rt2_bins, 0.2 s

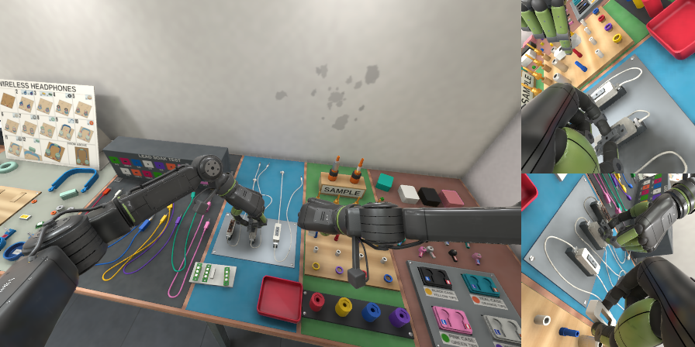R 461 -142 89, 48 -16 -86, 33 94 1, 7, tips 15 31 124, 16 59 125, 7 45 62, -10 43 56, -22 42 50. L 500 23 37, 0 -3 -100, 21 98 -2, 2, tips 18 -34 106, 19 -57 109, 6 -44 64, -10 -42 58, -21 -41 52. Base. Camera 120 -2 585, 74 -1 -67, -1 -100 0

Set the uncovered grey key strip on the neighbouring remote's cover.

0 128 128 128 128 128 128 255 128 128 128 128 128 128 128 128 128 128 128 128 128 128 128 127 120 126 128 128 128 255 128 128 128 128 128 128 128 128 128 128 128 128 128 128 128 128 128 128
